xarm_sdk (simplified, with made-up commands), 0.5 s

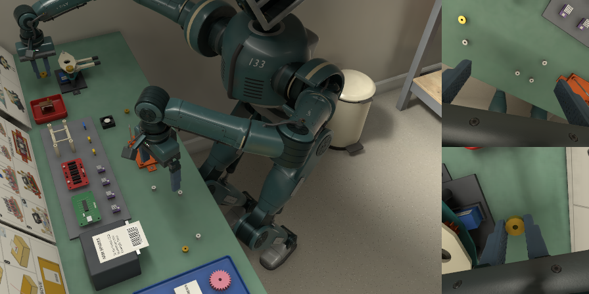R 491 -556 871, 1 -1 -100, 95 -31 1, 23. L 508 134 990, 0 0 -100, 0 -100 0, 110. Base. Camera 899 772 1839, -47 -51 -72, -75 66 2
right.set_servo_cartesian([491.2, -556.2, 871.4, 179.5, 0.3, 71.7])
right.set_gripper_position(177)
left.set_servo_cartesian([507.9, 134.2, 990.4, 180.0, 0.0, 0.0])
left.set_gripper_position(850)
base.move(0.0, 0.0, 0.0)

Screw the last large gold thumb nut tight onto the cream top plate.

right.set_servo_cartesian([430.2, -571.3, 929.2, 180.2, 0.4, 116.3])
right.set_gripper_position(90)
left.set_servo_cartesian([507.6, 134.0, 990.7, 180.0, 0.0, 0.0])
